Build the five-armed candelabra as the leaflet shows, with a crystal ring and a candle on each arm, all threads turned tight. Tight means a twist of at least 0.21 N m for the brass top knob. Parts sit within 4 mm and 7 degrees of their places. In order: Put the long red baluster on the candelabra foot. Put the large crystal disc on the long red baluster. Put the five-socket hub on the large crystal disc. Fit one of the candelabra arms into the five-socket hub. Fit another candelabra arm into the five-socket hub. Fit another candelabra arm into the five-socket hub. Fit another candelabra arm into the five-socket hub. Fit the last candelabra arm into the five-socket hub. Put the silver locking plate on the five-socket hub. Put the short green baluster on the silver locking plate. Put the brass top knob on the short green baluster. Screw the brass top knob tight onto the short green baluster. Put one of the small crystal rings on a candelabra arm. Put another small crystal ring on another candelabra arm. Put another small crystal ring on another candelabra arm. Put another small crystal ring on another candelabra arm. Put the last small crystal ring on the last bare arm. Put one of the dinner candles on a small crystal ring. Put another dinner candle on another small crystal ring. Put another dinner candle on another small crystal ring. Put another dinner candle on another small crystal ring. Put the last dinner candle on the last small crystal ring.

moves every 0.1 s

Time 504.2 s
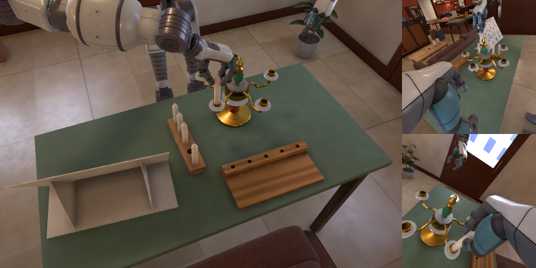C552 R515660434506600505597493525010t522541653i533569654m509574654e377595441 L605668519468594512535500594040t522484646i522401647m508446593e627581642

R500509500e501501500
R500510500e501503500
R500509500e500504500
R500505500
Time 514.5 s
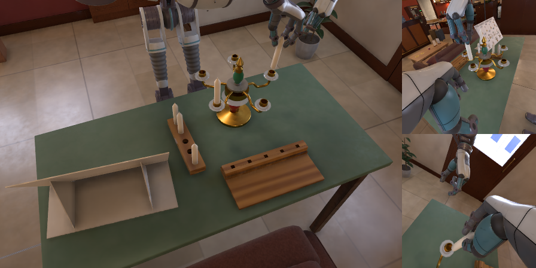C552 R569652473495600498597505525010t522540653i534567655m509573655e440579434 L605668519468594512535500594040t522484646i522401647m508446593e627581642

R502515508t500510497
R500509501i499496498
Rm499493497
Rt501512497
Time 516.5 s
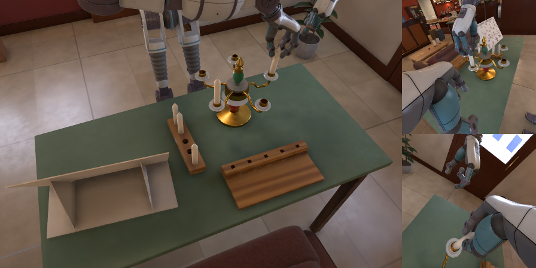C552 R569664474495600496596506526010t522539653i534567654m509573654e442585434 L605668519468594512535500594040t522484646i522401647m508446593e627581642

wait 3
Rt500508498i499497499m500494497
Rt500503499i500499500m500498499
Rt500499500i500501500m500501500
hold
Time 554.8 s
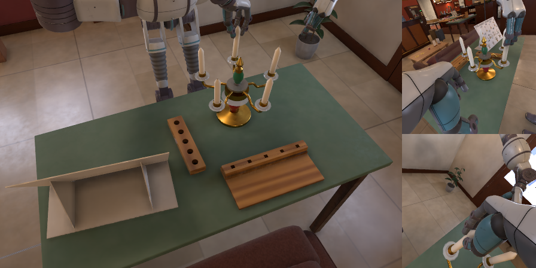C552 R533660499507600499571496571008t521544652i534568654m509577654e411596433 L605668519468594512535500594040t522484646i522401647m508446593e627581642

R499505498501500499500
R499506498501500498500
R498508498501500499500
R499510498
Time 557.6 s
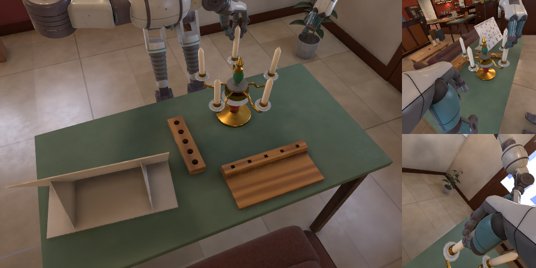C552 R532663499515599500569489571003t524547652i532563653m509579655e405601434 L605668519468594512535500594040t522484646i522401647m508446593e627581642

R500506500e499501500
R500508499t498510496
hold
hold
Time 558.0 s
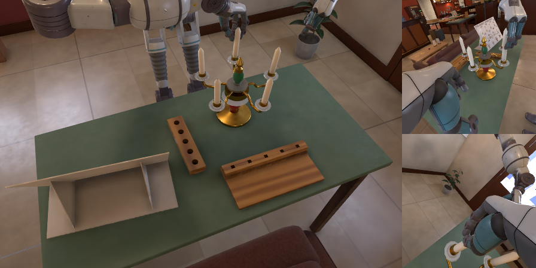C552 R532665499515599500569489571000t523550650i532564653m509571653e405602434 L605669519468594512535500594040t522484646i522401647m508446593e627581642

Rt499510497i500497499m500490496
Rt501506499i500497499m500498500
Rt500491503i501503501m500505503
Rt499494503i501499501m500501503
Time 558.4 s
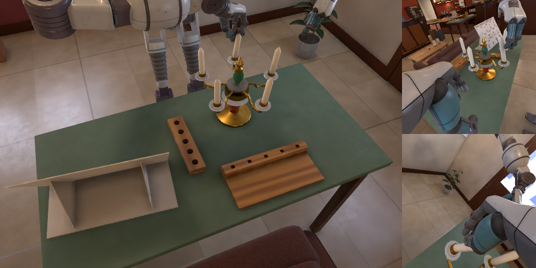C552 R532665499515599500569489571000t522548652i533566654m509569653e405602434 L605668519468594512535500594040t522484646i522401647m508446593e627581642

R500501501t499498502m500499502
Rt500502501m500496501
Rt500504500m500496500
Rt500501500i499500500m500499500
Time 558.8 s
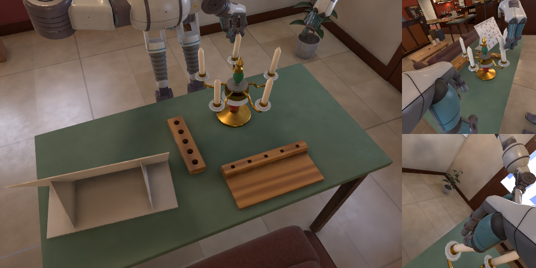C552 R532665499515599500569489571000t521549653i534564654m509565655e405602434 L605668519468594512535500594040t522484646i522401647m508446593e627581642

Rt501506498i499497499m500498498
Rt500501499i500501500m500502499
Rt500490501i501510501m501512501
Rt500479501i501519501m500519501
Rt500480501i500517501m500519501
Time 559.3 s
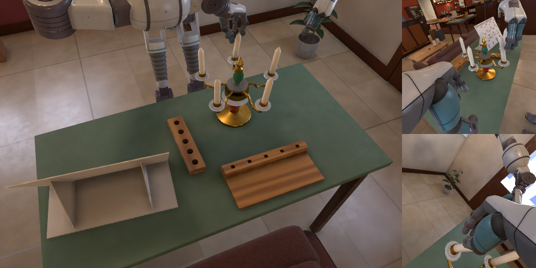C552 R532665499515599500569489571014t521541653i534573655m509576654e405602434 L605668519468594512535500594040t522484646i522401647m508446593e627581642

Rt500487500i499515500m500512500 L500500500
hold
hold
hold
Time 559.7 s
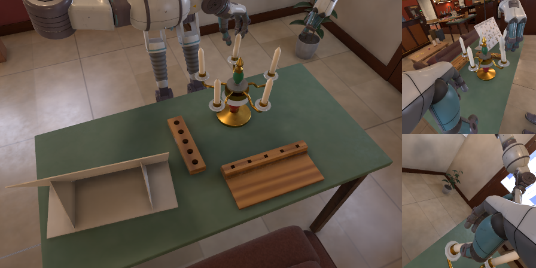C552 R532665499515599500569489571040t521528653i533588655m509588654e405602434 L605668519468594512535500594040t522484646i522401647m508446593e627581642

hold
hold
R501500498501500501500
R502499496503499503500
R502498495505499504500
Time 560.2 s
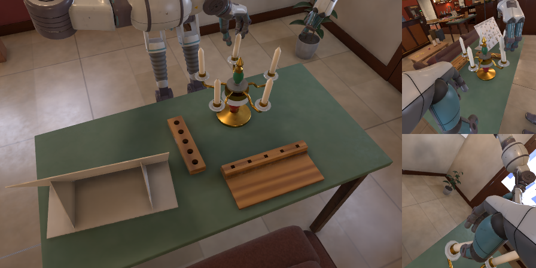C552 R533665498513599503569489571040t521528653i533588655m509588654e406602434 L605668519468594512535500594040t522484646i522401647m508446593e627581642

R502498494506499504500
R503498493506499504500
R503498493506499504500
R503498494506500504500
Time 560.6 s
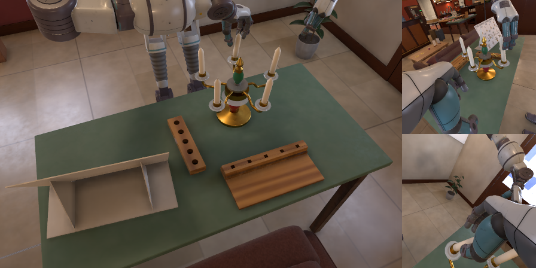C552 R534664496507599512569487571040t521528653i533588655m509588654e408604434 L605668519468594512535500594040t522484646i522401647m508446593e627581642

R503499494506500504500
R503499494506499504500e507501499
R503498493506499504500e508501499
R503498494505499504500
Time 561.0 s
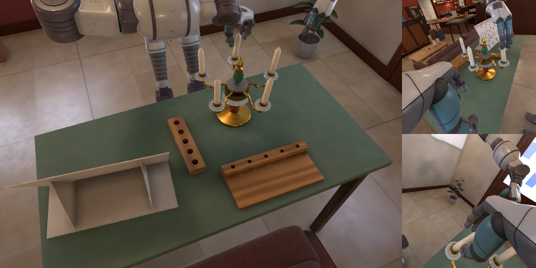C552 R535663494501598520569485571040t521528653i533588655m509588654e410605434 L605668519468594512535500594040t522484646i522401647m508446593e627581642

R502499496504499504500
R501499497503499502500
hold
hold
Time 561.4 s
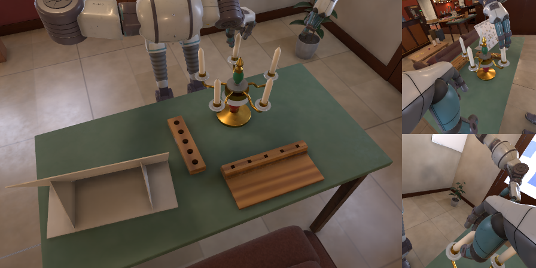C552 R535663493498597523569484571040t521528653i533588655m509588654e412607434 L605668519468594512535500594040t522484646i522401647m508446593e627581642

hold
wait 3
R500501499
hold
hold
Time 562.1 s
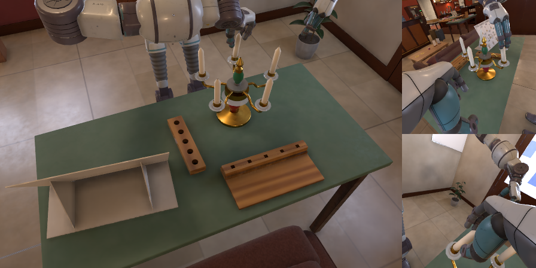C552 R535663492498597523569485571040t521528653i533588655m509588654e412607434 L605668519468594512535500594040t522484646i522401647m508446593e627581642

hold
Rt500504500i500496500m500497500
Rt500506500i500493500m500495500
Rt500506500m500495500
Rt500505500i500493500m500495500
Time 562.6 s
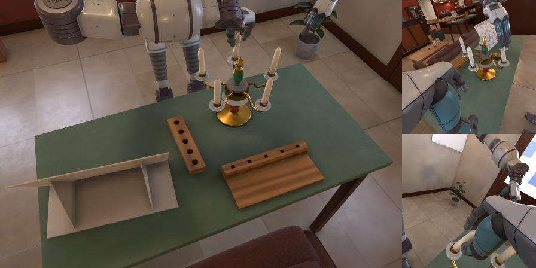C552 R535663493498597523569485571029t522534653i533582655m509583655e412607434 L605668519468594512535500594040t522484646i522401647m508446593e627581642

Rt500504500i500493500m500495500
Rt500504500i500493500m500495500
Rt500505500i500493500m500495500
Rt500505500i500493500m500495500
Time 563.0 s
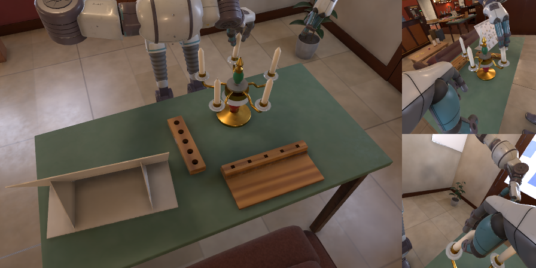C552 R535663493498597523569485571016t522539654i534573655m509577655e412607434 L605668519468594512535500594040t522484646i522401647m508446593e627581642

Rt500505500i500493499m500495500
Rt499500500i500493500m500499500
Rt500506498i500497499m500498499
Rt501513496i499496498m499495497
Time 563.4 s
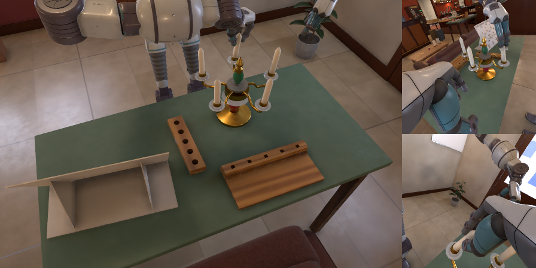C552 R535663493498597523569485571011t521540653i534568655m509576655e412607434 L605668519468594512535500594040t522484646i522401647m508446593e627581642

Rt501514496i499496497m499494497
Rt501513496i499495497m500493497
R500499501499500500500i499495498
R500499503497500500500
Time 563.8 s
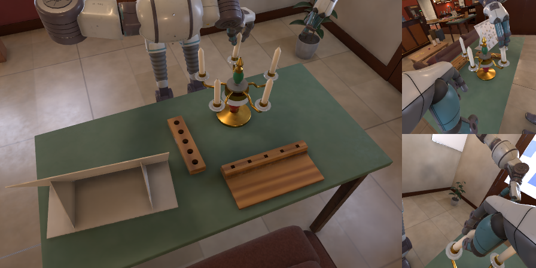C552 R535663493498597522569485571009t522542653i534567654m509576654e412606434 L605668519468594512535500594040t522484646i522401647m508446593e627581642

R500499505495500500500m499492497
R500500506494501500500
R499499506494500499500
R499499506494500499500
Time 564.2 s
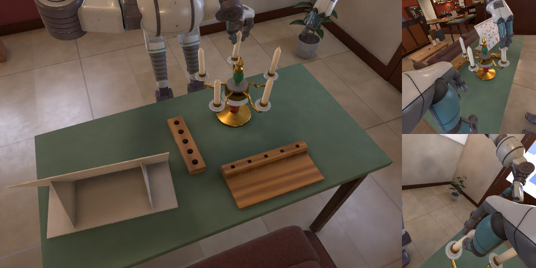C552 R535663495499599514569491572009t522542653i534567654m509576654e413602434 L605668519468594512535500594040t522484646i522401647m508446593e627581642

R499499506494500500500
R500499506494500500500
R500499506493500499500
R500499506493500499500e505485498
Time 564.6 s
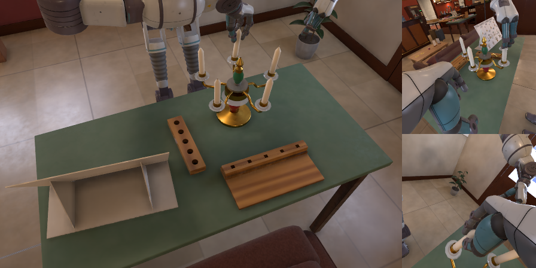C552 R535663497500600505569497572009t522542653i534567654m509576654e415598433 L605668519468594512535500594040t522484646i522401647m508446593e627581642

R499499506494500500500e506486499
R500499505495500500500e506488499
R500500504496500500500
hold
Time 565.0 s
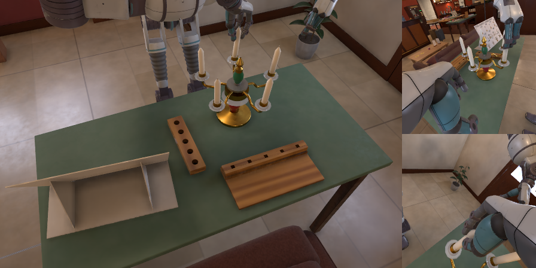C552 R534663498500600498569502572009t522542653i534567654m509576654e417593432 L605668519468594512535500594040t522484646i522401647m508446593e627581642

hold
R500500500
hold
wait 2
R499504499500500498500
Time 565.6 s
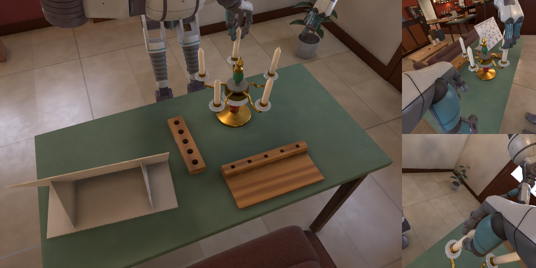C552 R534662498500600498569502572009t522542653i534567654m509576654e418593432 L605668519468594512535500594040t522484646i522401647m508446593e627581642

R497508499500499497500
R496510499501499497500
R498509499
R499506499
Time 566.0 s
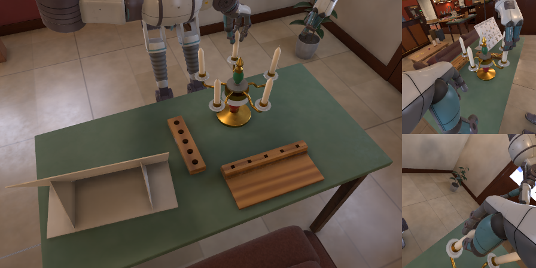C552 R533666498503600499568499573009t522542653i534567654m509576654e414597433 L605668519468594512535500594040t522484646i522401647m508446593e627581642

R500502499500500499500
Rt501512497m500491497
hold
Rt501510497m500493497
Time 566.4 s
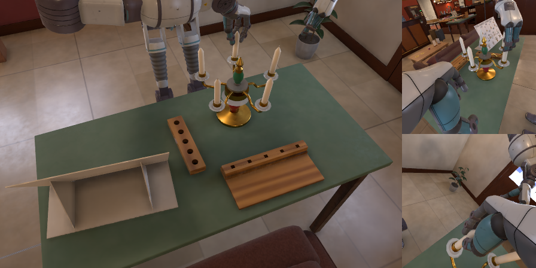C552 R534666498504600499568498573009t522542653i534567654m509576655e414597433 L605668519468594512535500594040t522484646i522401647m508446593e627581642

Rt500504499i500499500m500498499
Rt500500499i500501500m500501500
Rt500499500
Ri500501500m500501500
Rt500499500i500501500
Rt500497500i500504500m500503500
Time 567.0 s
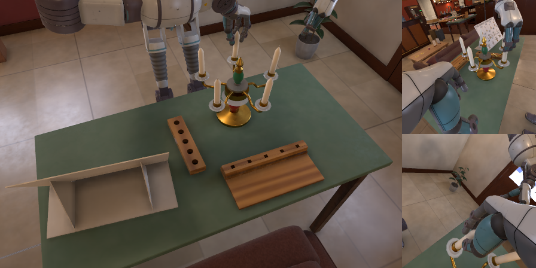C552 R534666498504600499568498573013t522540653i534569654m509578655e414597433 L605668519468594512535500594040t522484646i522401647m508446593e627581642

Rt500493500i500510500m500507499
Rt500490500i500516500m500510499
Rt500493500m500506500
Rt500497500i499507500m500501500
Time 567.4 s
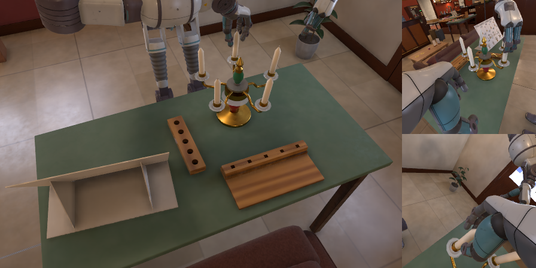C552 R534667498504600499568498573035t521531653i534585654m509587654e414597433 L605668519468594512535500594040t522484646i522401647m508446593e627581642

hold
hold
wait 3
R500498500
R500491501
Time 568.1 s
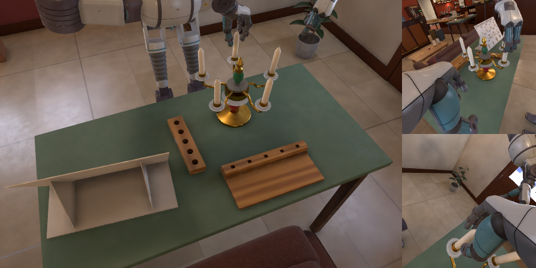C552 R534666498504600499568498573034t521531653i533585654m509586654e414597433 L605668519468594512535500594040t522484646i522401647m508446593e627581642

R500482501
R500474501e500483498
R500470502e500481498
R499465500e499479499
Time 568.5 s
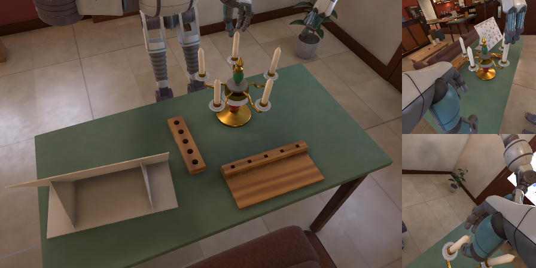C552 R534655498505600499568498573034t521531653i533585654m509586654e414591432 L605668519468594512535500594040t522484646i522401647m508446593e627581642

R497463496e494480500
R490466485e484483501
R483473473e473490503
R477484463e465498505
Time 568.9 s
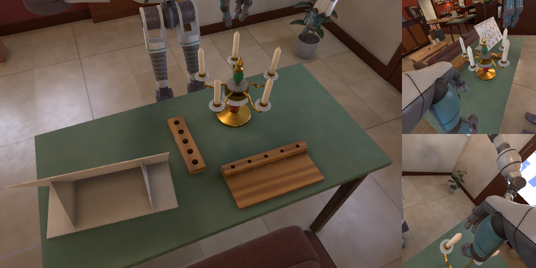C552 R529642491505600498568498573034t521531653i533585654m509586654e407584433 L606668519468594512535500594040t522484646i522401647m508446593e627581642

R475494459e464502506
R477501463e469505506
R481501469e476504505
R487500477e483501504
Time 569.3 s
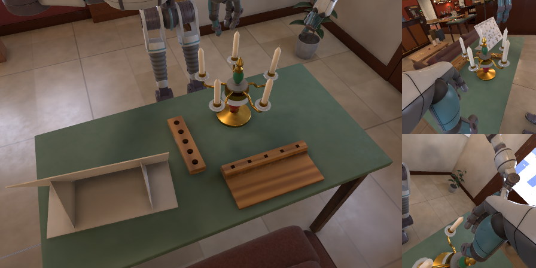C552 R520641476505600499568497573034t521531653i533585654m509586654e393586435 L605668519468594512535500594040t522484646i522401647m508446593e627581642

R491501485
R496500492
hold
R500500500
hold
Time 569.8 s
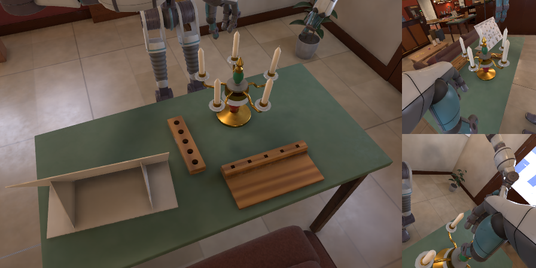C552 R518641473504600499568498573034t521531653i533585654m509586654e390586436 L605668519468594512535500594040t522484646i522401647m508446593e627581642

R499500499t500498500i500502500m500502500
R492499496t500494500i500506500m500505500
R484498493t500491500i500509500m500509500
R475498489t500489500i500510500m500510500
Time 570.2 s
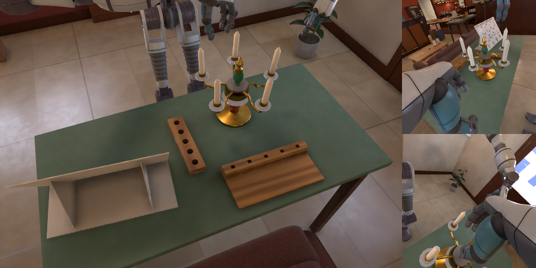C552 R514641471504600499568498573049t521524653i533593654m509593654e387586437 L606668519468594512535500594040t522484646i522401647m508446593e627581642

R469497486e469499511
R462496482e463497514
R458495480e460498517
R456496480e460500519
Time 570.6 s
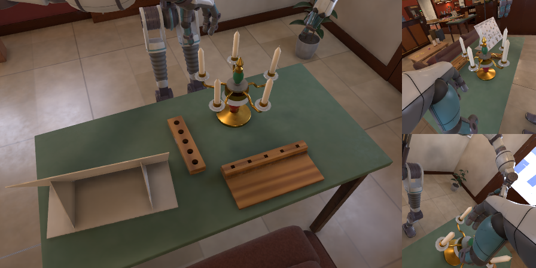C552 R498639463505600499568498573059t521518653i533598654m509598654e372586442 L605668519468594512535500594040t522484646i522401647m508446593e627581642

R456495480e461499520
R457495480e464498521
R459497480e468499520
R465496483e473498518
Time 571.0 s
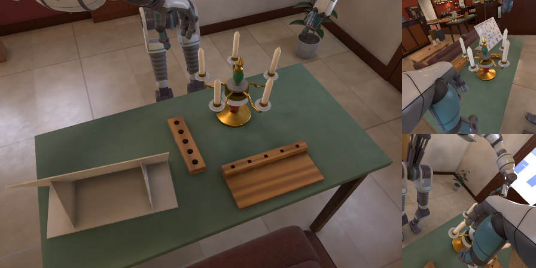C552 R481637455505600499568498573059t521518653i533598654m509598654e356586451 L605668519468594512535500594040t522484646i522401647m508446593e627581642

R471498487e480499514
R479497490
R485498492
R493499496
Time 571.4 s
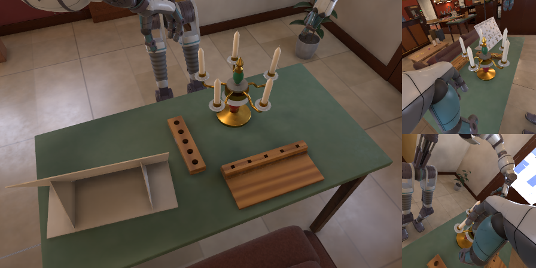C552 R473636451505600499568498573059t521518653i533598654m509598654e348586456 L605668519468594512535500594040t522484646i522401647m508446593e627581642

hold
hold
R500500500
hold
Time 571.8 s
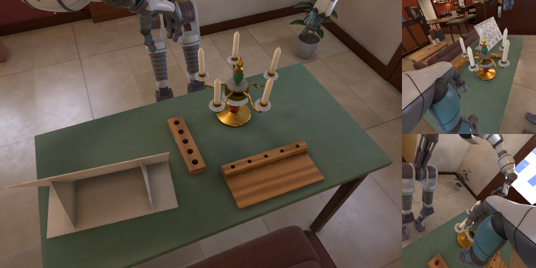C552 R473636451504600499568498573059t521518653i533598654m509598654e348586456 L605668519468594512535500594040t522484646i522401647m508446593e627581642

hold
hold
hold
hold
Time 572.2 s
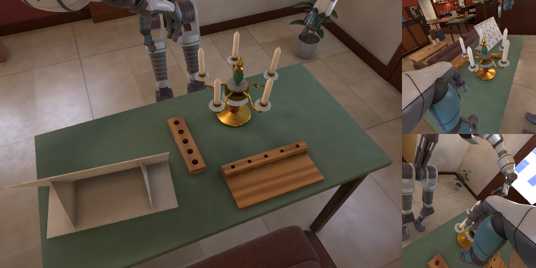C552 R473636451504600499568498573059t521518653i533598654m509598654e348586456 L605668519468594512535500594040t522484646i522401647m508446593e627581642

hold
hold
hold
hold
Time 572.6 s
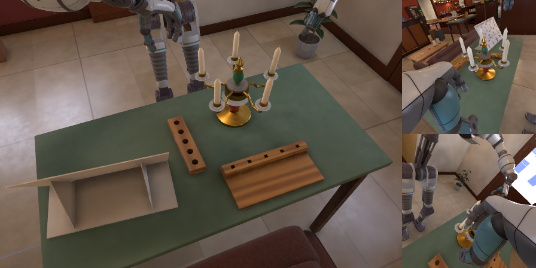C552 R473636451504600499568498573059t521518653i533598654m509598654e348586456 L605668519468594512535500594040t522484646i522401647m508446593e627581642

done
